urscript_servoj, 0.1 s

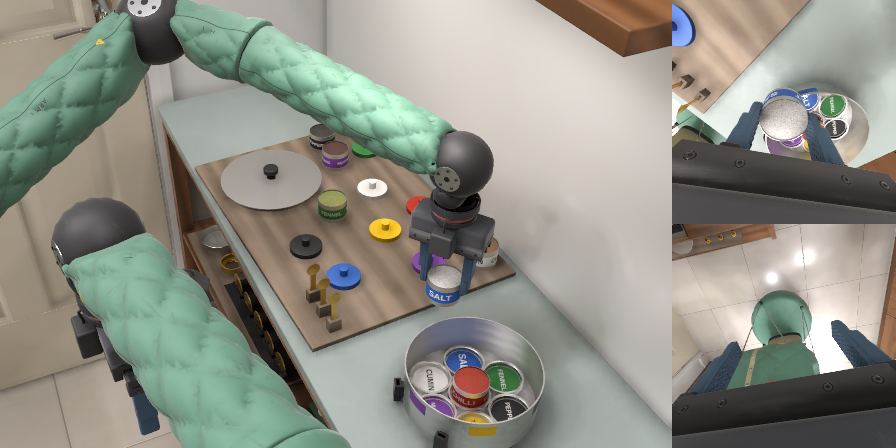R joints 130 45 -87 144 -48 86 -82, 348 -101 260, 0 0 -100, 0 -100 0, 110. L joints 118 19 -115 87 117 -78 94, 832 -15 147, 0 0 -100, 58 -82 0, 52. Torso joints 467. Base. Camera 283 -725 975, 35 69 -63, 89 -45 1
servoj([2.2754, 0.7837, -1.5122, 2.5083, -0.8331, 1.5002, -1.4298]) # right
rq_move(0) # right
servoj([2.0569, 0.3378, -2.0013, 1.5119, 2.0472, -1.3639, 1.6396]) # left
rq_move(133) # left
set_torso([0.467])
set_base([0.000, 0.000, 0.0000])

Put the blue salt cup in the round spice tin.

servoj([2.2754, 0.7829, -1.5122, 2.5086, -0.8335, 1.4994, -1.4291]) # right
servoj([2.0575, 0.2854, -2.0110, 1.4672, 2.0691, -1.3534, 1.7874]) # left
rq_move(156) # left
set_base([0.000, 0.000, -0.0002])
